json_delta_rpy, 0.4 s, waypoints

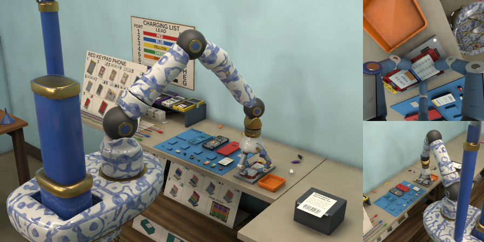R 468 -248 16, 0 -1 -100, -47 89 -1, 47, tips 0 -32 134, 27 15 133, -28 15 133. Base. Camera -785 -1014 838, 69 61 -39, 66 -75 0

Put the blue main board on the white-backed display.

{"arm": {"position": {"x": 0.1, "y": -0.7, "z": 4.5}, "grip": 0.38, "thumb": {"thumb_x": 0.0, "thumb_y": -2.1, "thumb_z": 1.6}, "index": {"index_x": 3.0, "index_y": 2.0, "index_z": 3.0}, "middle": {"middle_x": -3.0, "middle_y": 2.0, "middle_z": 3.0}}, "base": {"forward": 0.3, "left": 0.0, "turn_left": 0.0}}
